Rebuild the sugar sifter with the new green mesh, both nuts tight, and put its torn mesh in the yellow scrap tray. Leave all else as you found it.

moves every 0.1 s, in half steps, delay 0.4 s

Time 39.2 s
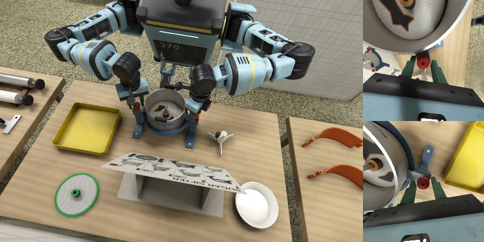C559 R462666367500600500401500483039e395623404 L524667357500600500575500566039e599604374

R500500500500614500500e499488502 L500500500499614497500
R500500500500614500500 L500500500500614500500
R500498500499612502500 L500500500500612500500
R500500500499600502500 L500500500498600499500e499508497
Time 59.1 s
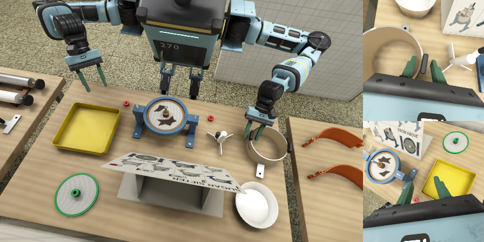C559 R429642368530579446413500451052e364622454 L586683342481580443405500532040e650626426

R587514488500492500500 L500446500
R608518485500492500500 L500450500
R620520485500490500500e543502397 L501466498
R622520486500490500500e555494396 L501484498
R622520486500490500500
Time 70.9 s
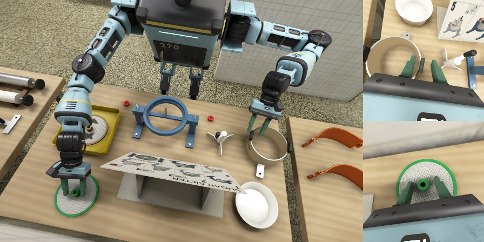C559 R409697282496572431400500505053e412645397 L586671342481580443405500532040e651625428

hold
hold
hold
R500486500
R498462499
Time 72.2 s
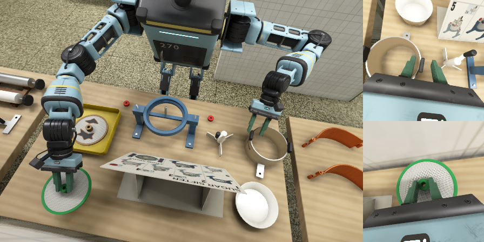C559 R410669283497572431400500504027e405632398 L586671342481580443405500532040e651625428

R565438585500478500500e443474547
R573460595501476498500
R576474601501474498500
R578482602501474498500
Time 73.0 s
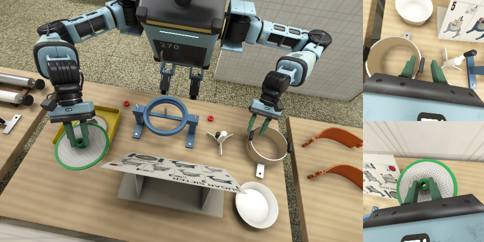C559 R434639315516571432403500477027e384622415 L586671342481580443405500532040e651624428

R580486606501474498500
R580486606500474500500
R578488605500474500500
R579494603501472498500e503488499
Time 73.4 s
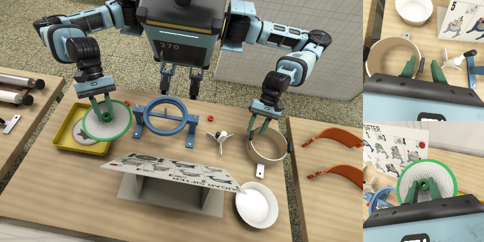C559 R450635338528572436409500459027e379620421 L586671342481580443405500532040e651625428

R576512601503474499500e503494495
R571536594503476499500e506506490
R556554573501482498500
R532562543501488498500
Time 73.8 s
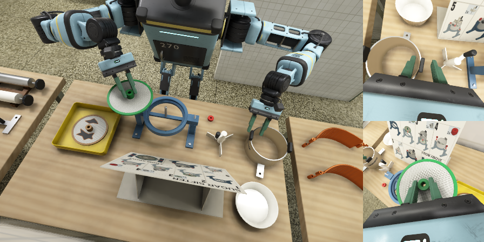C559 R467633361540572443418499442027e378618422 L586671342481580443405500532040e651625428

R513552520
R506528506
R502510501
hold
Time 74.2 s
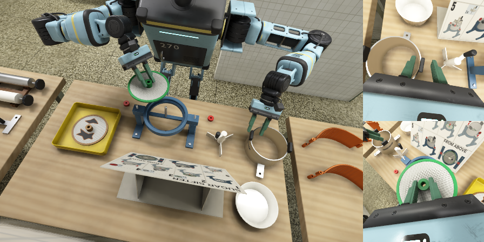C559 R478643376547572449427500432027e379621421 L586671342481580443405500532040e651625428

hold
hold
hold
R500500500
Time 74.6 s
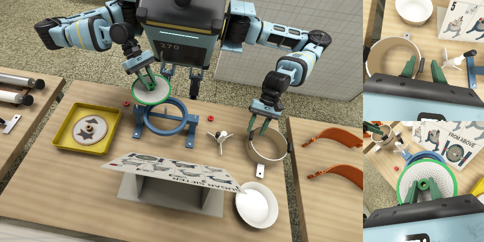C559 R479647377548572449427500432027e379624421 L586671342481580443405500532040e651625428

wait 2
R516498482
R534496460
R554496439
R562498430e560494438
R553512441
R536524461
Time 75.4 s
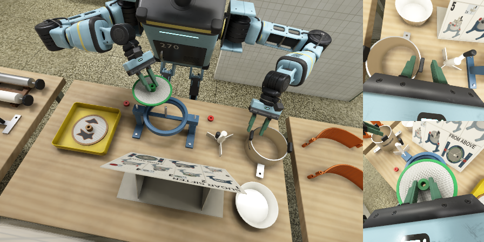C559 R482646373548572450427500432027e382624416 L585671342481580443405500532040e651625428

R517532480
R507530493
R501528498
R500526500
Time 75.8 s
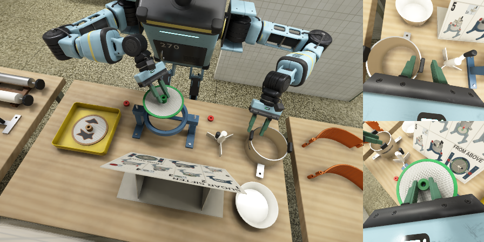C559 R494649361547572450427500432027e393625406 L586671342481580443405500532040e651624428

R499532502
R501548498
R502552497e498526503
R501550498
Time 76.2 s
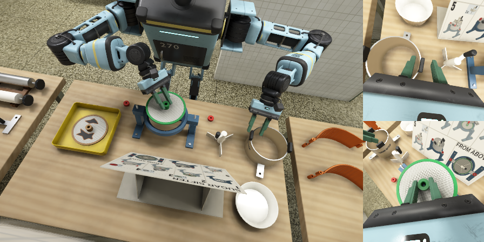C559 R494654360548572449427500432027e394629405 L586671342481580443405500532040e651624428

R501546498
R501534498
R501522498
R501512498
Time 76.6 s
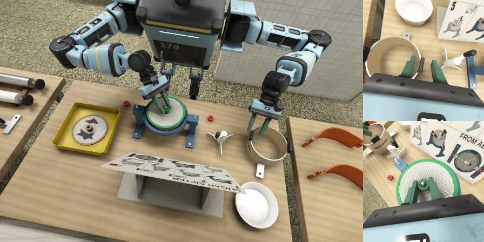C559 R494665360548572449427500432027e393634406 L585671342481580443405500532040e651625428

hold
hold
R501500498500500500500
hold
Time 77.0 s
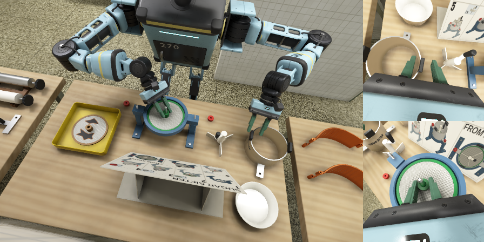C559 R494670360548571449427500432027e393638407 L586671342481580443405500532040e651625428

hold
hold
R500500500
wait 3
R500500500500500500521
hold
hold
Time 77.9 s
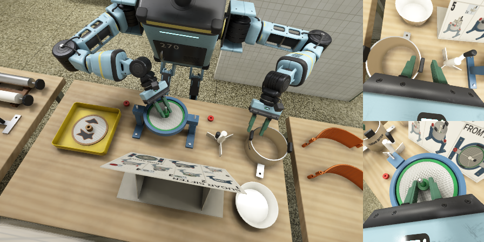C559 R494670360548571449427500432027e393638407 L586671342481580443405500532040e651625428

hold
hold
R501488498
R501468498502500501500
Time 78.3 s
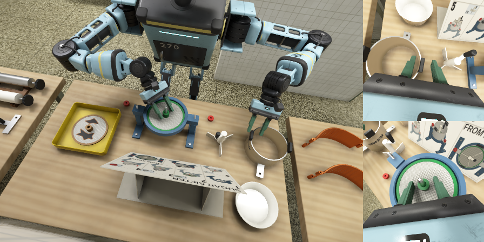C559 R494670360548571449427500432048e393638407 L586671342481580443405500532040e651625428

R498446499
R498428499
R475426503500502500500
R444434507502506501500e462454531
R413448512503510502500e440460555
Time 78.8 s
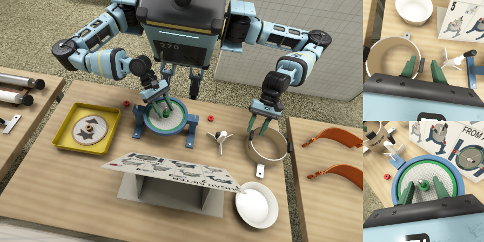C559 R494665360547572449427500432048e394634406 L586671342481580443405500532040e651625428

R394462514505512503500e432474571
R386476514505512503500e432486583
R383482514504512505500e435494589
R382486516504512505500e441494595
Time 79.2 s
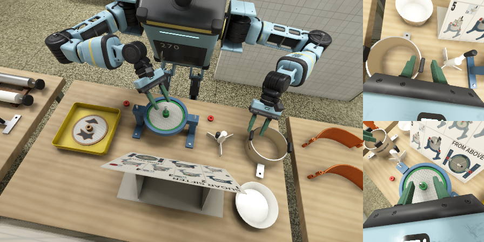C559 R486650361545573448425500434048e386625412 L586671342481580443405500532040e651625428

R382488516505512503500e449496598
R385488515505512503500e458498594
R390490514505512503500e472496584
R411492511505510503500
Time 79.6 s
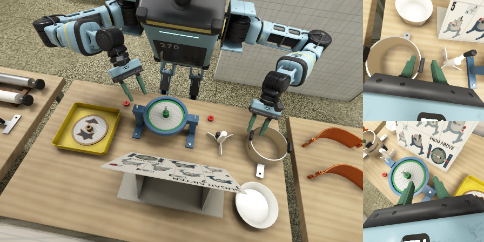C559 R461645364539575447419500441048e372623431 L586671342481580443405500532040e651625428

R435494507503506502500
R459500505502504501500
R479498503
R493500500502502501500
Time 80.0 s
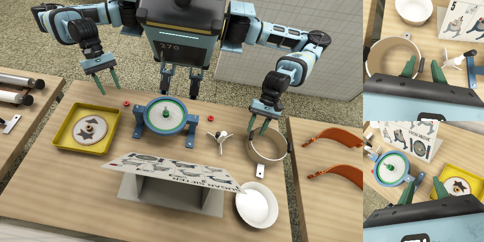C559 R437642367532578446414500449048e365622450 L586671342481580443405500532040e651624428

R498500499
hold
hold
L500504500
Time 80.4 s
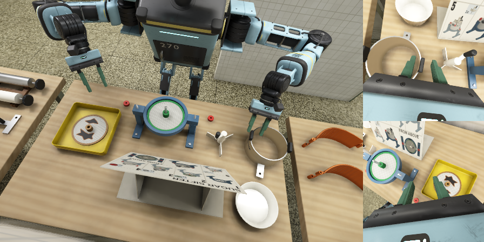C559 R429642368531578446413500451048e364622454 L586671342481580443405500532040e651625428

L500520500
L501540498
L501550498
L500550500
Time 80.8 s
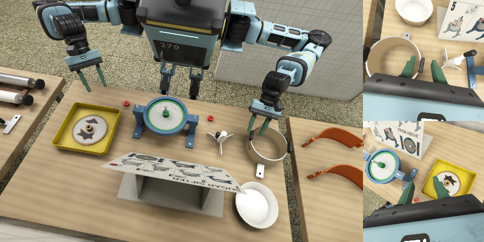C559 R429642368530579446413500451048e364622454 L586672342481580443405500532040e651625428

L500534500
L500516500500498500500
L500506500
hold
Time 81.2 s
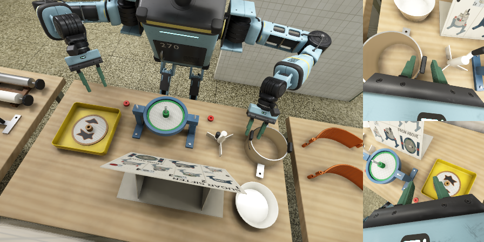C559 R429642368530579446413500451048e364622454 L586681342481580443405500532040e651626427

hold
hold
L500500500500500500460
hold
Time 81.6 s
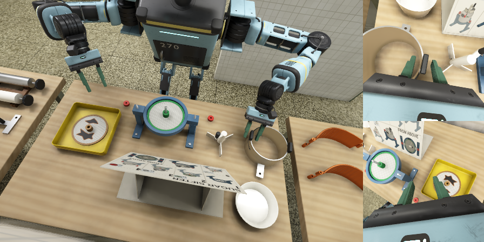C559 R429642368530579446413500451048e364622454 L586683342481580443405500531040e650626426

hold
hold
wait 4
L500486500500500500500
L500464500
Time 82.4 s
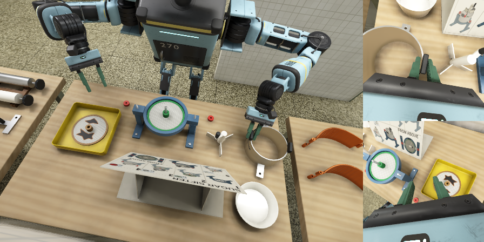C559 R429642368530579446413500451048e364622454 L586683342481580443405500531012e650626426

L493432500498504499500
L483402508498508499500
L467390515498514499500
L447396521497522498500
